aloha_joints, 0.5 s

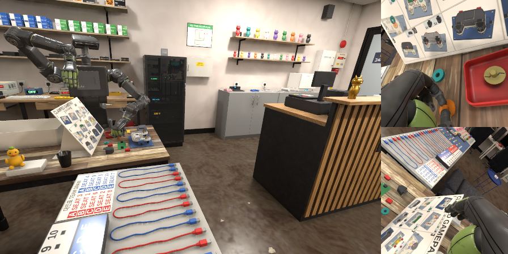R joints 142 24 -114 116 95 -69 87, 424 -44 1106, 0 0 -100, 100 0 0, 96, tips 15 -12 123, 21 106 124, 4 106 125, -13 107 122, -28 104 102. L joints 39 38 -45 84 73 -63 -38, 515 174 754, 0 1 -100, -46 89 1, 0, tips 18 -35 106, 19 -55 108, 6 -43 66, -10 -41 59, -21 -41 53. Torso joints 380. Base. Camera 1747 137 1244, -86 40 -32, 41 91 4
[0.689, 0.656, -0.779, 1.467, 1.275, -1.103, -0.666, 0.00, 0.018, -0.035, 0.106, 0.019, -0.055, 0.108, 0.006, -0.043, 0.066, -0.010, -0.041, 0.059, -0.021, -0.041, 0.053, 2.481, 0.421, -1.986, 2.017, 1.666, -1.197, 1.527, 1.00, 0.015, -0.012, 0.123, 0.021, 0.106, 0.124, 0.004, 0.106, 0.125, -0.013, 0.107, 0.122, -0.028, 0.104, 0.102, 0.380, 0.000, 0.000, 0.000]

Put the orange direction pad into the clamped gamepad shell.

[0.710, 0.683, -0.760, 1.491, 1.296, -1.138, -0.648, 0.00, 0.018, -0.037, 0.105, 0.019, -0.052, 0.107, 0.006, -0.044, 0.065, -0.010, -0.041, 0.059, -0.021, -0.041, 0.053, 2.481, 0.421, -1.986, 2.017, 1.666, -1.197, 1.527, 1.00, 0.015, -0.012, 0.123, 0.021, 0.106, 0.124, 0.004, 0.106, 0.125, -0.013, 0.107, 0.122, -0.028, 0.104, 0.102, 0.380, 0.000, 0.000, 0.000]
